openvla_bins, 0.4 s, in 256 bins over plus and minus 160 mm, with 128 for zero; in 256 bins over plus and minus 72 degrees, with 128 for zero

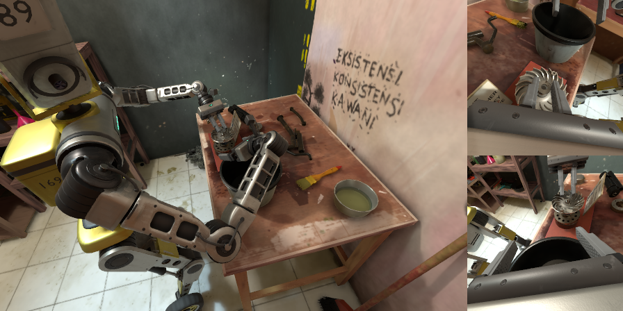R 2 -27 766, -53 2 85, 71 -53 46, 110. L -54 -122 934, 49 86 -11, -83 43 -35, 23. Base. Camera 1474, -9 -72 -69

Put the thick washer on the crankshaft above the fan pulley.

128 128 128 128 128 128 255 129 133 132 128 128 128 0 128 128 128
